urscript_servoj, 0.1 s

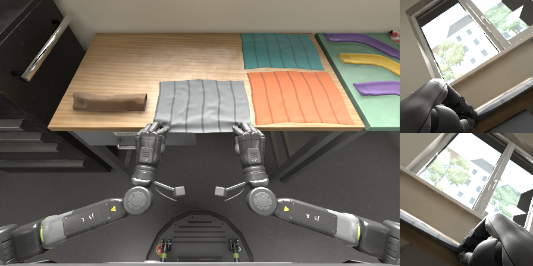R joints 19 44 -69 123 -77 -66 104, 426 -116 788, 87 13 -47, 48 0 88, 0, tips 14 39 125, 20 51 126, 4 51 127, -12 47 122, -28 49 109. L joints 17 43 -66 123 -77 -64 103, 427 114 789, 87 -14 -47, -48 0 -88, 0, tips 14 -39 125, 25 -48 125, 3 -50 126, -13 -48 122, -28 -48 110. Torso joints 204. Base. Head 0 52. Camera 128 0 1273, 51 0 -86, 0 -100 0
servoj([0.3286, 0.7667, -1.2054, 2.1410, -1.3367, -1.1523, 1.8103]) # right
rq_move(255) # right
set_thumb([0.014, 0.039, 0.125]) # right
set_index([0.020, 0.051, 0.126]) # right
set_middle([0.004, 0.051, 0.127]) # right
set_ring([-0.012, 0.047, 0.122]) # right
set_little([-0.028, 0.049, 0.109]) # right
servoj([0.2937, 0.7539, -1.1579, 2.1391, -1.3471, -1.1102, 1.8044]) # left
rq_move(255) # left
set_thumb([0.014, -0.039, 0.125]) # left
set_index([0.025, -0.048, 0.125]) # left
set_middle([0.003, -0.050, 0.126]) # left
set_ring([-0.013, -0.048, 0.122]) # left
set_little([-0.028, -0.048, 0.110]) # left
set_torso([0.204])
set_base([0.000, 0.000, 0.0000])
set_head([0.0000, 0.9066])

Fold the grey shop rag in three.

servoj([0.3674, 0.7872, -1.1894, 2.2226, -1.1411, -1.1513, 1.7039]) # right
set_thumb([0.018, 0.064, 0.114]) # right
set_index([0.019, 0.037, 0.120]) # right
set_middle([0.005, 0.041, 0.122]) # right
set_ring([-0.012, 0.045, 0.121]) # right
servoj([0.3184, 0.7692, -1.1228, 2.2264, -1.1313, -1.0993, 1.6650]) # left
set_thumb([0.017, -0.064, 0.115]) # left
set_index([0.020, -0.036, 0.120]) # left
set_middle([0.004, -0.042, 0.122]) # left
set_ring([-0.012, -0.047, 0.122]) # left
set_little([-0.027, -0.049, 0.109]) # left
set_base([0.000, 0.000, 0.0001])
set_head([-0.0022, 0.9062])
